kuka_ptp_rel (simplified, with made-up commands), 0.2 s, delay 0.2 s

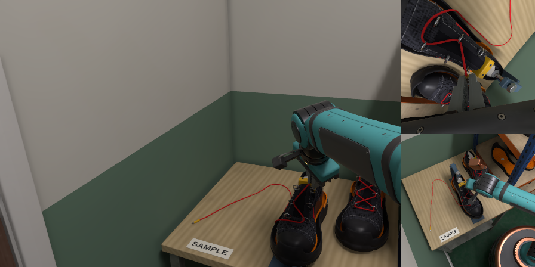R joints -40 -11 111 -14 51 78, 535 348 165, 49 17 -86, 41 82 39, 5. Camera -238 77 615, 73 58 -36, 61 -79 -7

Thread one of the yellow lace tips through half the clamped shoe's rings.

PTP_REL {A1 -2.62, A2 -0.04, A3 1.48, A4 -9.59, A5 -2.52, A6 -3.27}
GRIP(0.2)
